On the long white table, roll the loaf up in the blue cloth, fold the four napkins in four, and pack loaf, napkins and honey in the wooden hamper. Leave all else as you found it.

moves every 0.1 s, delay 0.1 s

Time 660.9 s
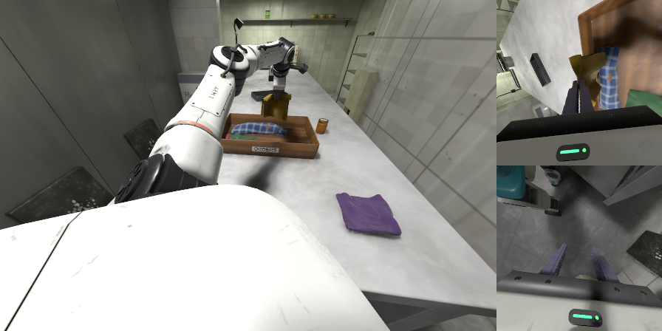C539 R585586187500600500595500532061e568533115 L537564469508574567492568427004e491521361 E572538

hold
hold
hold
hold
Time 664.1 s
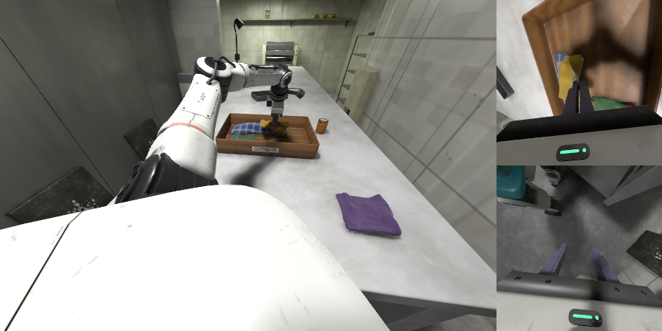C539 R585586187500600500595500532061e568533115 L534592449505589546490546412004e481526363 E572538

L498509485493500501500
L498509484492500501500
L499509484491500501500
L498509484491500501500
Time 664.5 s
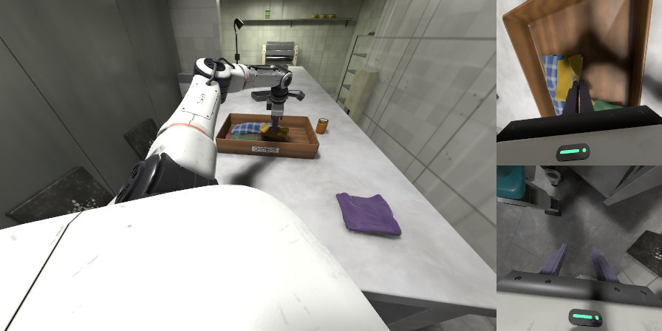C539 R585586187500600500595500532061e568533115 L534597442504593536489536407004e480527363 E572538

L498508484492500501500
L498508483492500501500
L498508483492500501500
L498507483492500501500
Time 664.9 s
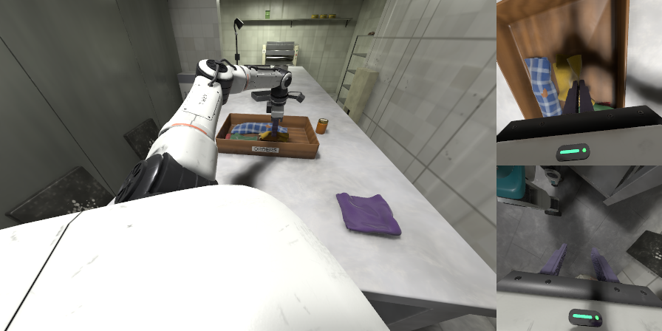C539 R585586187500600500595500532061e568533115 L533600435503597524489524404004e481527363 E572538

L497506483491500501500
L497506483491500501500
L498505482491500501500
L498504483492500501500
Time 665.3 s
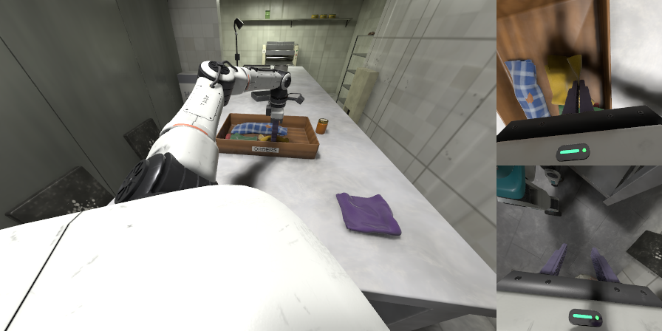C539 R585586187500600500595500532061e568533115 L532603427501599511489511401004e482528363 E572538

L499503490495500501500
hold
hold
hold
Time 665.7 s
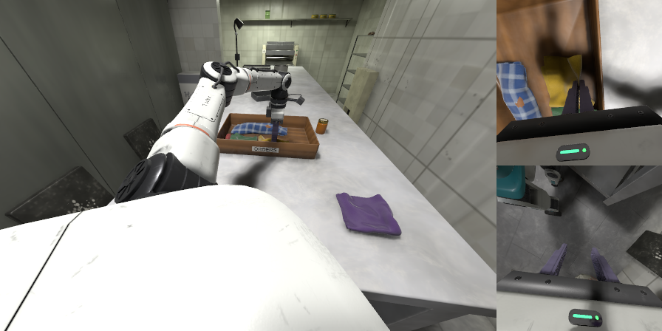C539 R585586187500600500595500532061e568533115 L532604424500600505488505401004e483529363 E572538

hold
L500504501499500500500
L500507501498500500500
L500509502498500500500
L500509502498500500500
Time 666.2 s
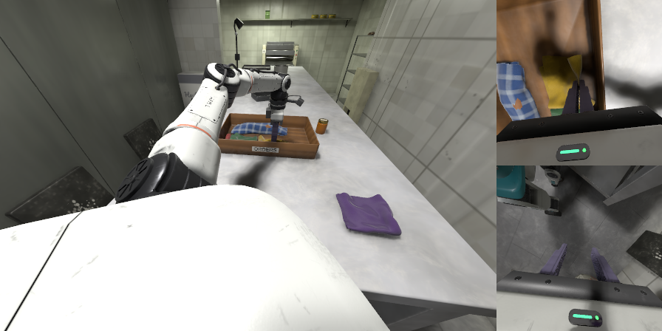C539 R585586187500600500595500532061e568533115 L532606424500600503489503401004e485529363 E572538

L500509502498500500500
L500509502
L500508502499500500500
L500507502e509500499
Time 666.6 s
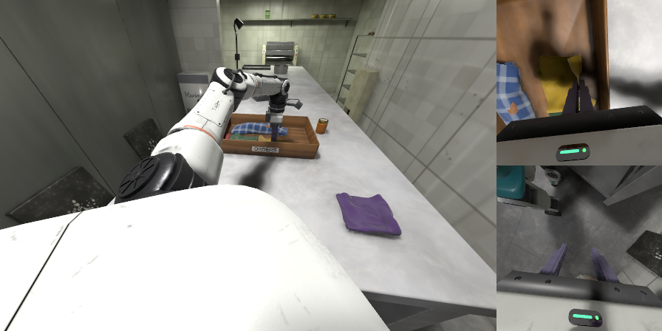C539 R585586187500600500595500532061e568533115 L532610425500600501489501401004e489532363 E572538

L500505501e506498499
Le500501500
L499504500
hold
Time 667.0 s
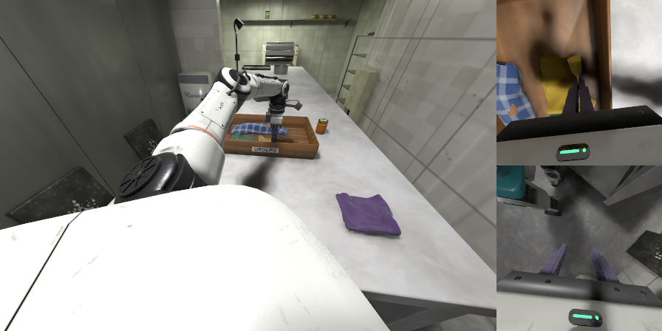C539 R585586187500600500595500532061e568533115 L532611426501600501489501401005e491532363 E572538

hold
L497504499500500501510
L497505498499500501508
L497506497499499501500
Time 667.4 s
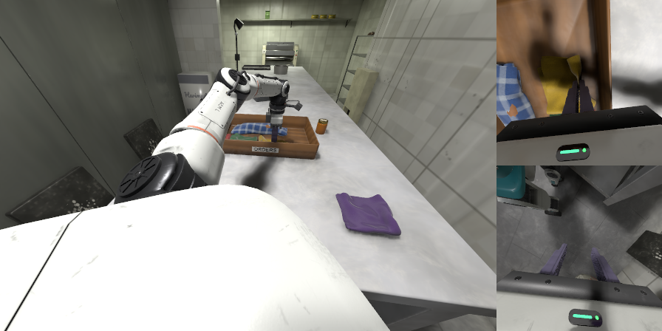C539 R585586187500600500595500532061e568533115 L532611426501600501489501401005e491532363 E572538

L497505497499499502518
L498503496500500501500
L500500495500500500517
L499500495500500500500
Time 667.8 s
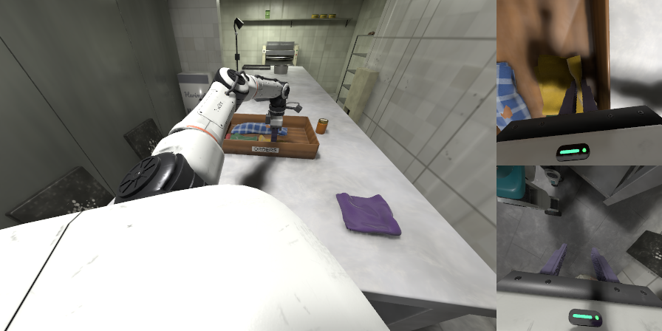C539 R585586187500600500595500532061e568533115 L531613424499600500489500401023e490532363 E572538

L499500496
L500498498
L500497499
L500498500
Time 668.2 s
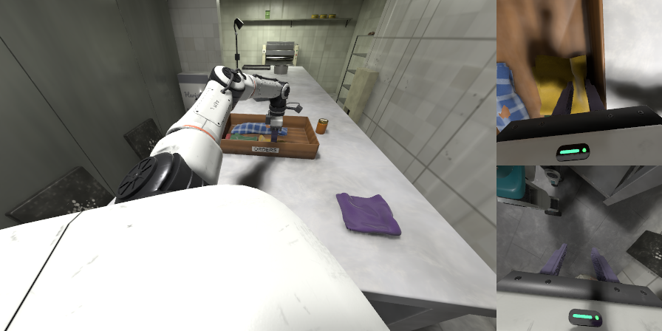C539 R585586187500600500595500532061e568533115 L531612422499600500489500401030e487531364 E572538

hold
hold
hold
L500490500
L501481500
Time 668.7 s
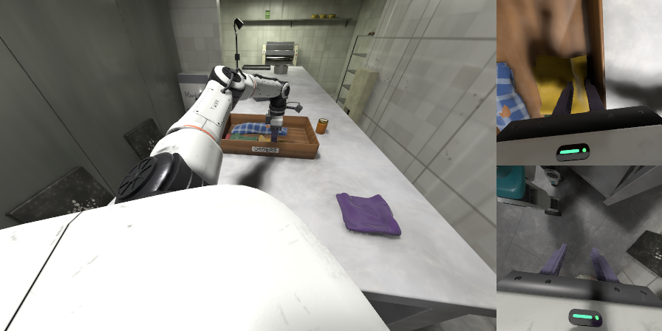C539 R585586187500600500595500532061e568533115 L531612423499600500489500401030e487531363 E572538

L501478500500500499500
L501478500
L500478500501500500500
L500478499502500500500
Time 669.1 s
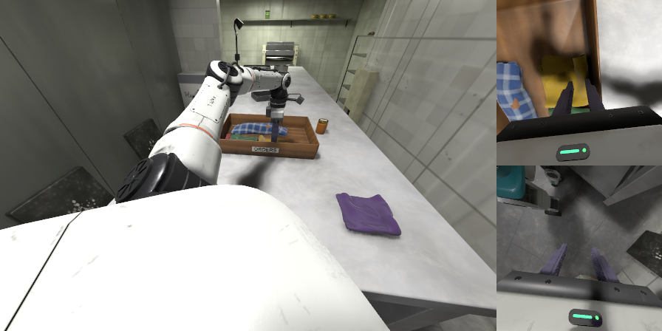C539 R585586187500600500595500532061e568533115 L532603423500600500489500401030e486528363 E572538

L500478499502500500500
L500478499502500500500
L500478499502500500500
L499480499502500500500
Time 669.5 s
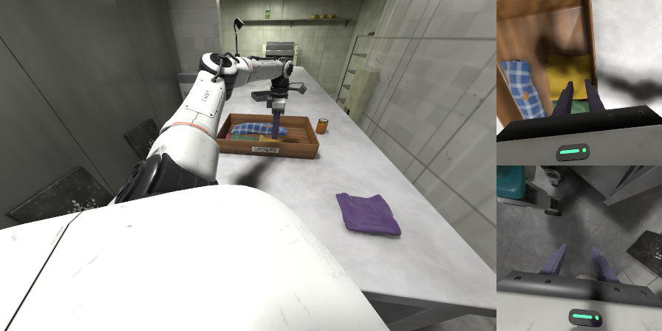C539 R585586187500600500595500532061e568533115 L532593422500600503489503401030e484524362 E572538

L500487500
L500496500
hold
hold
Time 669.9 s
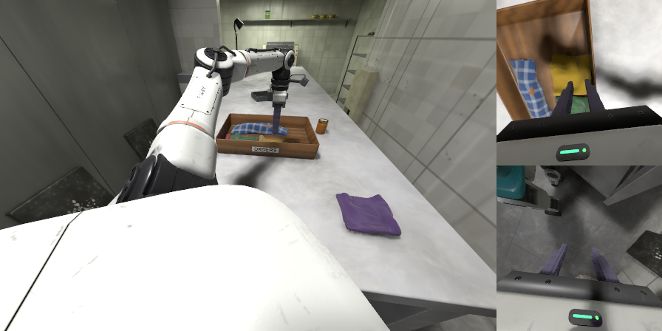C539 R585586187500600500595500532061e568533115 L531587422501600505489505401030e482522362 E572538

L506500487
L513499474500501500503
L515498469
L515498469500500500505
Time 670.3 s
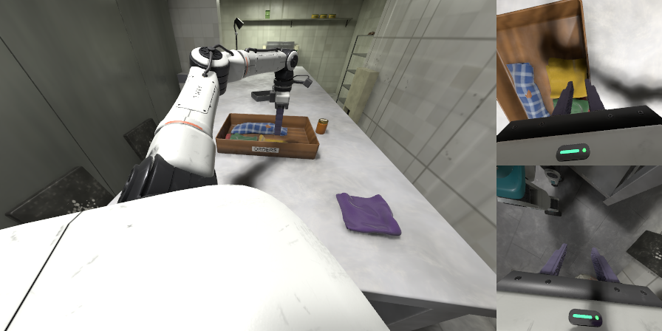C539 R585586187500600500595500532061e568533115 L534587417500600505489505401030e479521362 E572538

L515499469
L515499469
L514499469
L515499469499500499504
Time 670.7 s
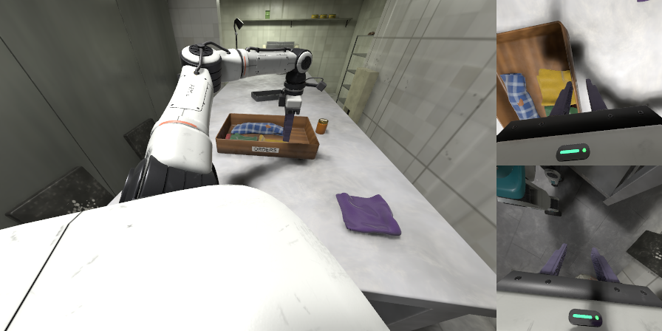C539 R585586187500600500595500532061e568533115 L541587403500600506489506401035e476520361 E572538

L515499469
L515499469
L517500470
L519502471
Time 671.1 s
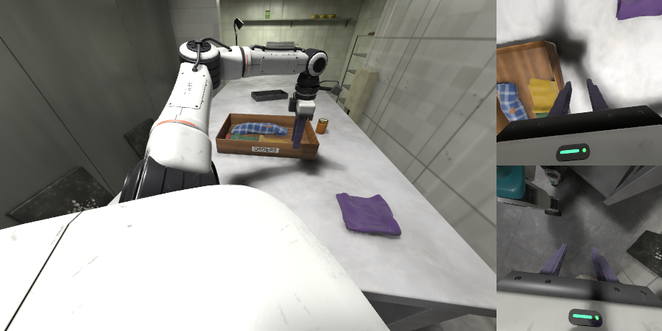C539 R585586187500600500595500532061e569533115 L548586389501600506489506401039e476518360 E572538

L519503472498500500500
L519503472498500500503
L519503472
L519503472499500500504
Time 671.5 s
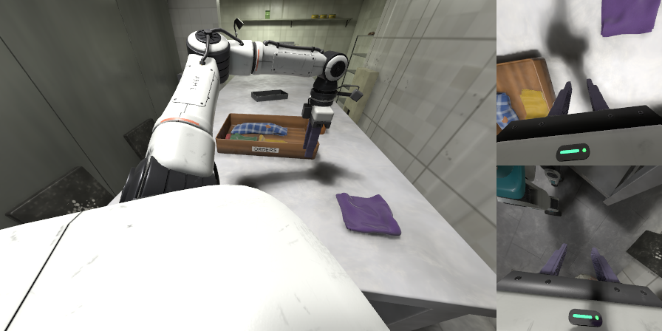C539 R585586187500600500595500532061e568533115 L556587377501600504489504401039e482514359 E572538

L519503472
L519503472498500500500
L519503472
L520503472
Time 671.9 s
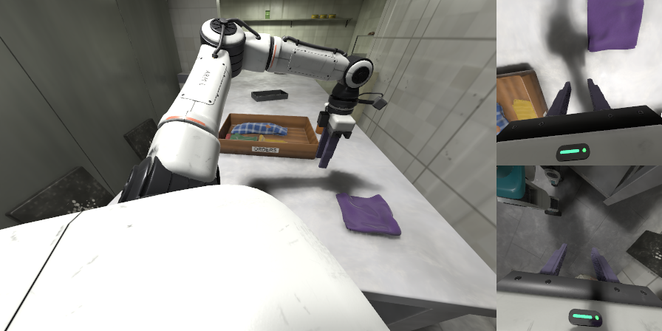C539 R585586187500600500595500532061e568533115 L565589365500600503489503401043e491510356 E572538

L519503472499501500500
L519503472498501499503
L519503472
L519503472499500500500
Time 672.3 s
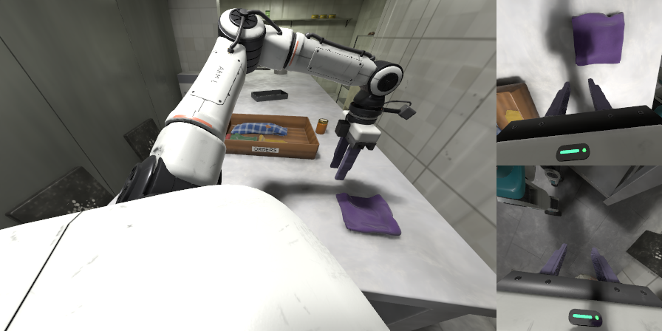C539 R585586187500600500595500532061e568533115 L573590352500600502488502401046e500507353 E572538

L520503472499500500500
L519503472
L516507472
L515511472499500500503e519506493
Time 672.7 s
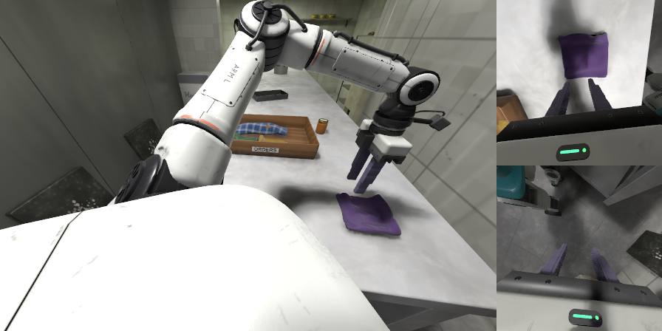C539 R585586187500600500595500532061e568533115 L582591340500600501488501401046e510505348 E572538

L514513472e519509494
L514513472
L514513472e518507492
L513512474e516516498
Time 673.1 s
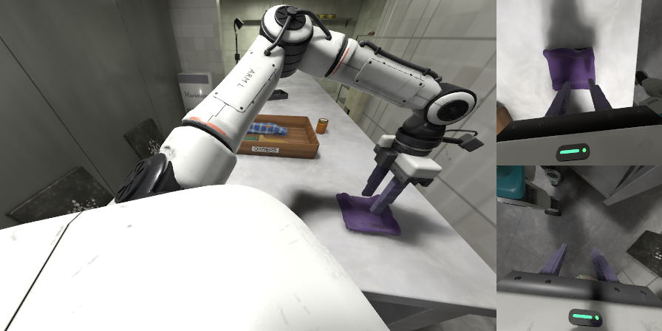C539 R585586187500600500595500532061e568533115 L588597327499600500488500401049e519508344 E572538

L507508485e509515502
L502503495
hold
hold
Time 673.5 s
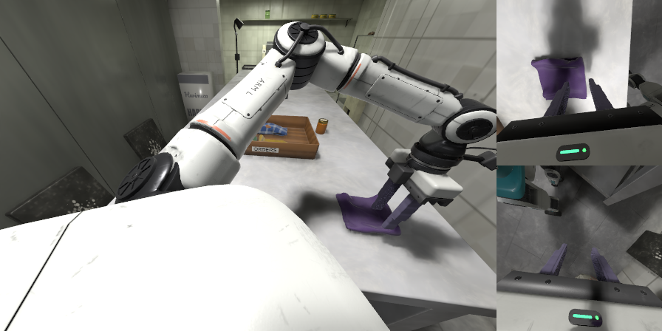C539 R585586187500600500595500532061e568533115 L592600320500600500488500401049e524512343 E572538

hold
hold
L501507500
L501513500
L501516499
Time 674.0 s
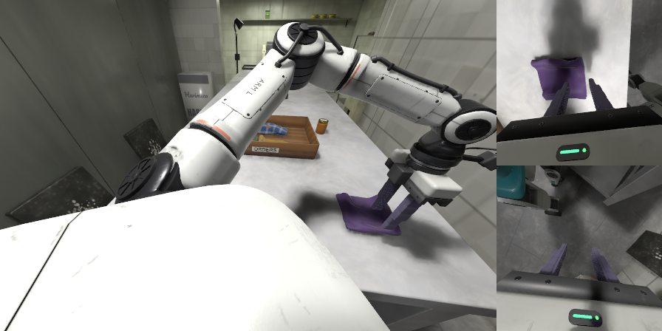C539 R585586187500600500595500532061e569533115 L592601320500600500488500401049e524513343 E572538

L500516499e502509503
L500516500500501499500e503510503
L501516500e503509502
L500516500e504509501
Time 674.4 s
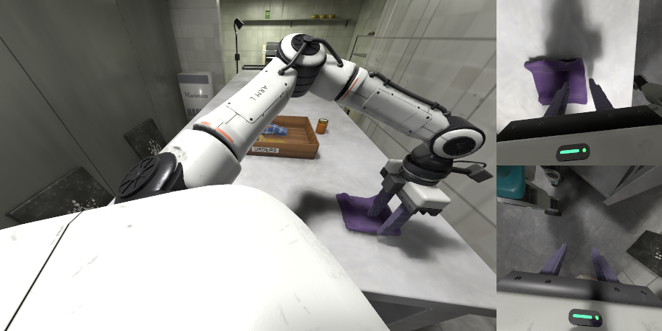C539 R585586187500600500595500532061e568533115 L592608320500600500488500401049e525517344 E572538

L500514500e503508501
L500509500e502505501
hold
hold
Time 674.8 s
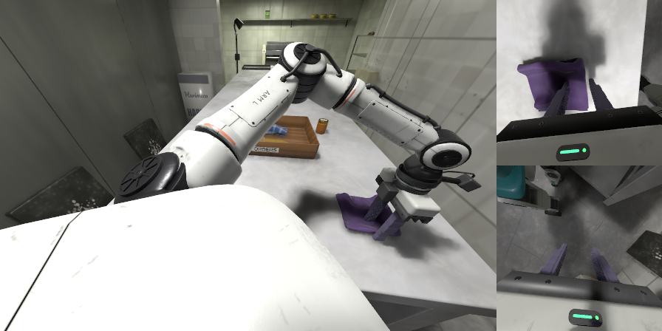C539 R585586187500600500595500532061e568533115 L592614320500600500487500401049e526520345 E572538

hold
hold
L500502500
L500504500
hold
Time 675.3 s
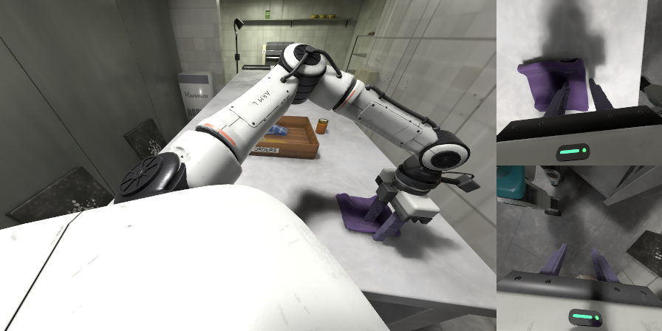C539 R585586187500600500595500532061e568533115 L593614320501600500487500401049e526520345 E572538

L499503500
L499504500
L499505500
hold
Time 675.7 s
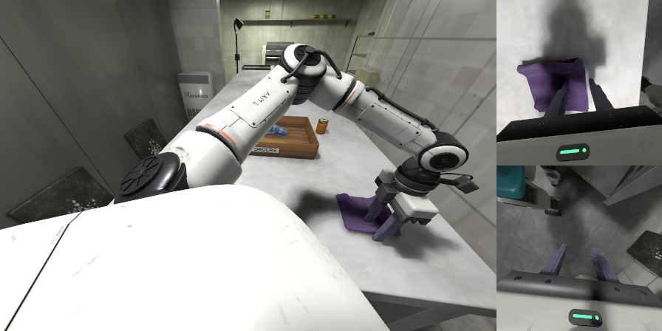C539 R585586187500600500595500532061e569533115 L593615320501600500487501401049e527520345 E572538

hold
L499505500
L499506500
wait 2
L499506501499500501496
L499506502499500501491
L500506503
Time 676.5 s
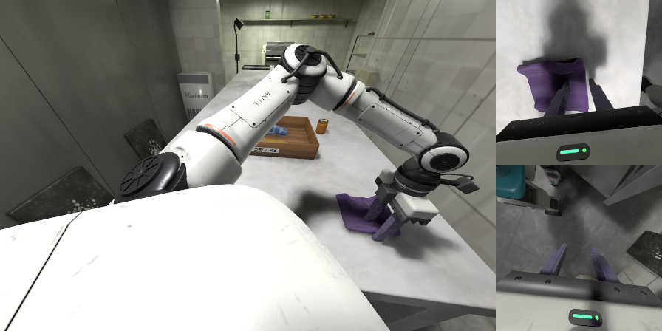C539 R585586187500600500595500532061e569533115 L593615320501600501487501401048e527520345 E572538

L500506504499500500486
L500506504
L499506502499500501491
L500506503
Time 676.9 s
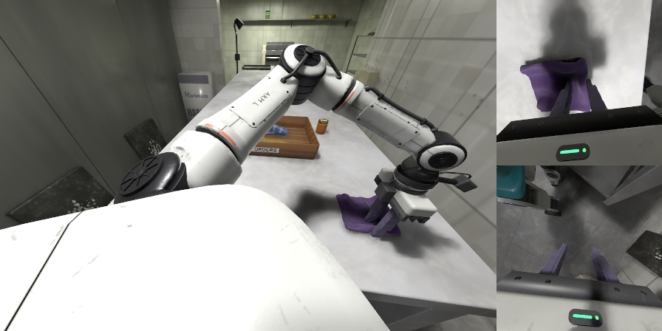C539 R585586187500600500595500532061e569533115 L593615322501600501487501401026e527520345 E572538

L500506503499500501495
L500506504
L499506504499500500494
L500506505e500500500
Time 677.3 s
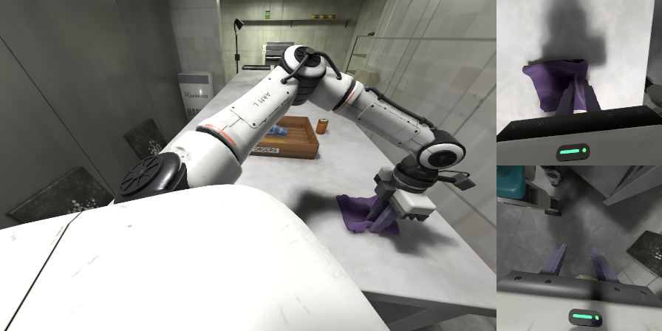C539 R585586187500600500595500532061e569533115 L593615323501600501487501401015e527520345 E572538

L500506504
hold
hold
hold
L499506503500500501497
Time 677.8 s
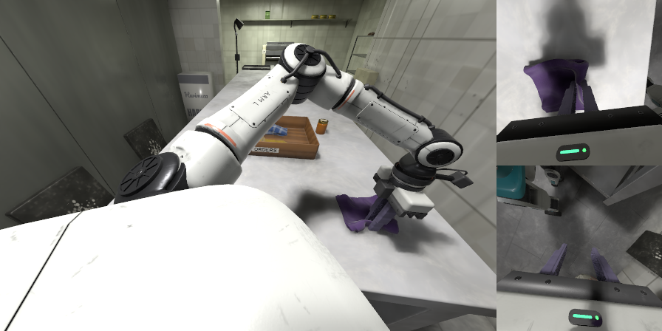C539 R585586187500600500595500532061e569533115 L594615324501600500487500401015e527520345 E572538

L499506504
L499505504
L499505505
L499504504500500500497
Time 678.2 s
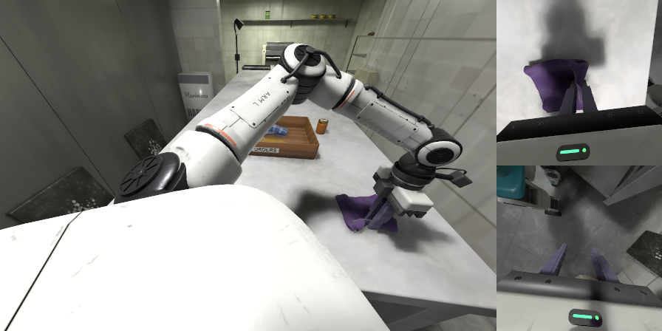C539 R585586187500600500595500532061e569533115 L594615325501600500487500401013e527520345 E572538

L499504504
L499504503500500501497
hold
hold
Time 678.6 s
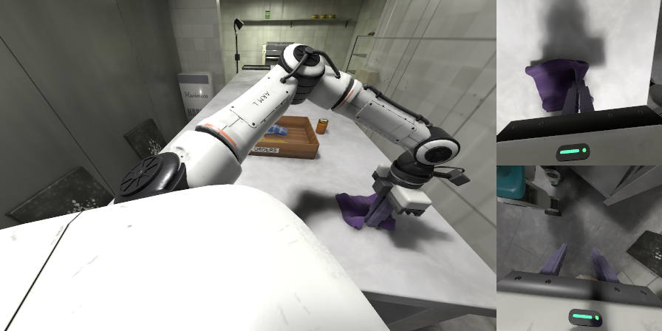C539 R585586187500600500595500532061e569533115 L594615326501600500487501401005e526520345 E572538

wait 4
L499489501
L499474501499500501500
L499466502499500500497
L497466503
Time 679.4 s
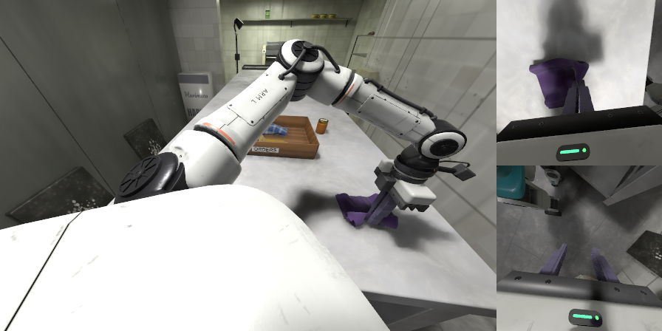C539 R585586187500600500595500532061e568533115 L593609326500600500487500401005e525518345 E572538

L496467504501500500500
L495468506502500501507
L494468507
L494468508501500500500
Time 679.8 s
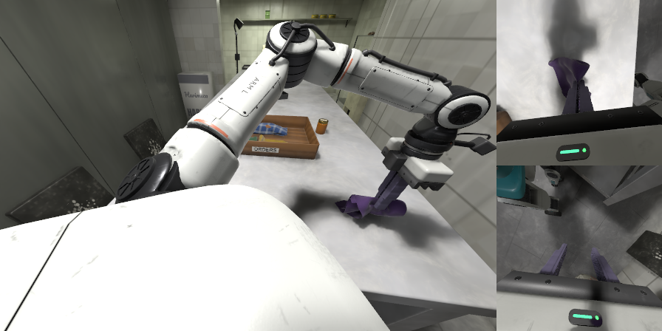C539 R585586187500600500595500532061e568533115 L592595328500600501487501401004e520511345 E572538

L493470510502500500500
L492473513503500500500
L488479519503500500500
L485484525504500500500
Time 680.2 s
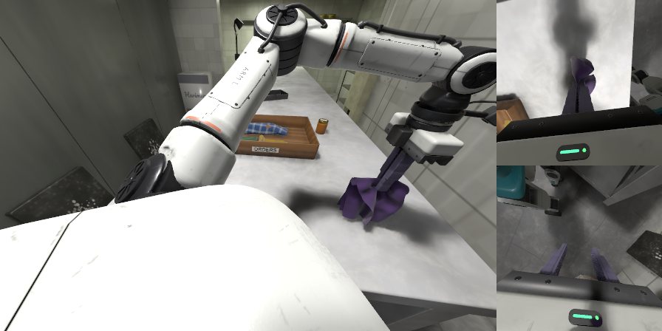C539 R585586187500600500595500532061e568533115 L589581332500600504487504401005e515506345 E572538

L483486527504500500500
L483486527504499500500
L483487527504499500500
L484487527504500500500
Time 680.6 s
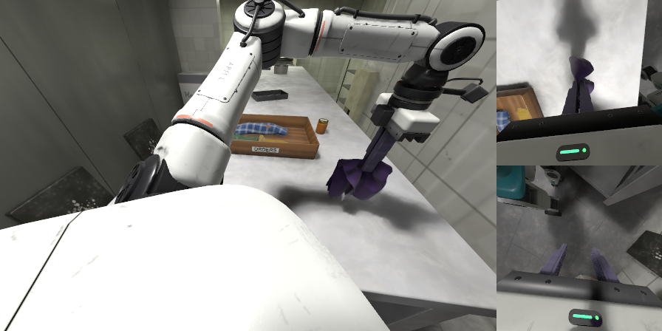C539 R585586187500600500595500532061e568533115 L581574343501600509488509401005e506505349 E572538

L483486527504500500500
L484486527505499499500
L484486527505499499500e482503507
L483486527504500500500
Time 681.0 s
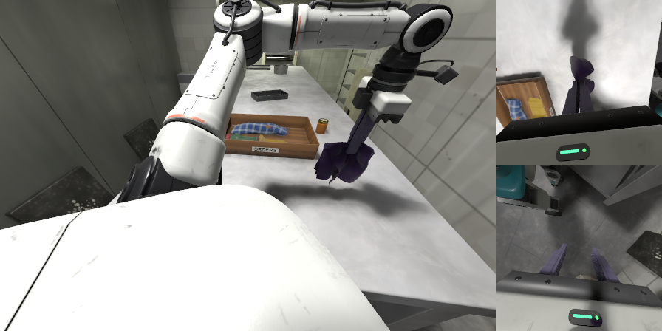C539 R585586187500600500595500532061e568533115 L574568355502599515489515402005e498504352 E572538

L483486528504500500500
L484486528505499500500
L484488528505499500500
L485491529505500500500
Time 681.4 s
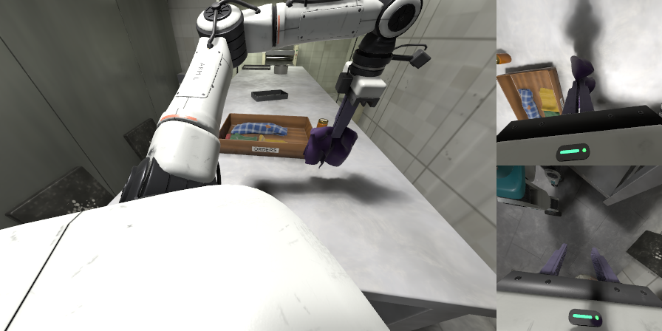C539 R585586187500600500595500532061e568533115 L566562367503598521489522403005e490506354 E572538

L486494531505500500500
L487496532505500500500
L487497532505500500500
L487497532505500499500
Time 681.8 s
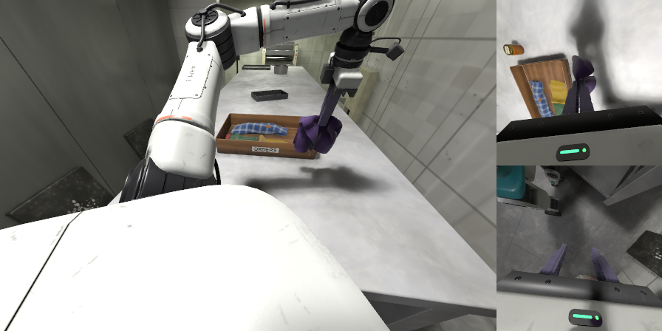C539 R585586187500600500595500532061e568533115 L560559381503596528489528405005e484508356 E572538

L487497533506500499500
L488497533506500499500
L488497532505500500500e492510504
L487497532505500500500
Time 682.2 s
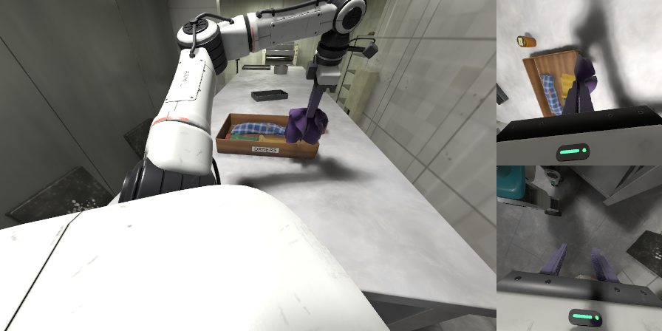C539 R585586187500600500595500532061e568533115 L554558395504593535490536407005e479511358 E572538

L487497533506499499500
L488497533506499499500
L487497532505500500500
L487497532505500500500
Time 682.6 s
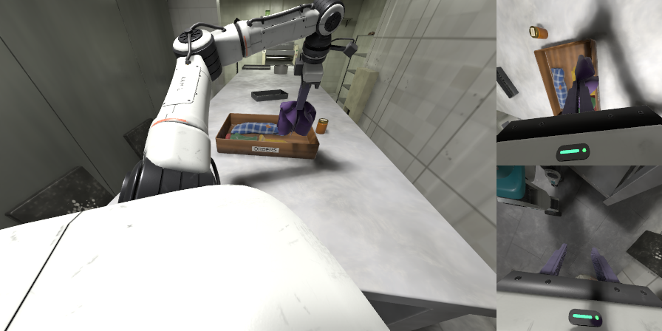C539 R585586187500600500595500532061e569533115 L548556409505590542491543410004e476514359 E572538

L487497532506500499500
L488497533506500499500
L490500533506500500500
L493504533505500500500
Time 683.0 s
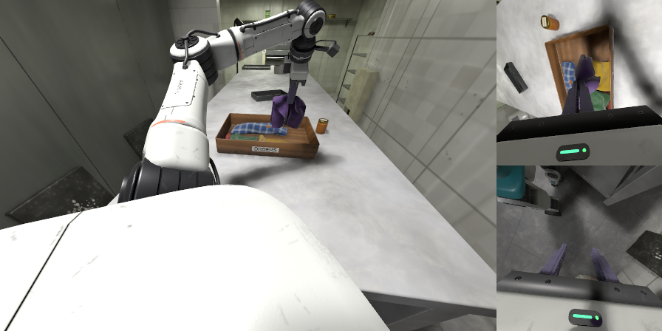C539 R585586187500600500595500532061e569533115 L542555424505587549491549414004e473517360 E572538

L495506534505500499500
L497506534506500499500
L497507533506500499500
L497507533505500499500
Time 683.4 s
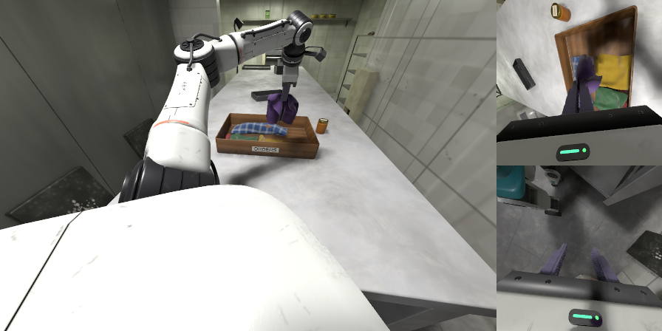C539 R585586187500600500595500532061e568533115 L540558439506583555491555417004e475518360 E572538

L497507534505500499500
L497506534506500499500
L497506534506500499500
L497506531505500499500
